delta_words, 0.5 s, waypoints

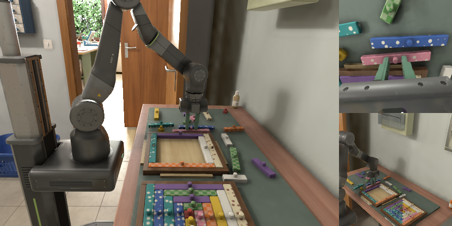R 106 380 835, 0 100 0, 99 0 11, 26. Base. Camera 427, 1 36 93, 100 -4 0

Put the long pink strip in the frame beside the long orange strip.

R down 3 tipaway 0 close 18
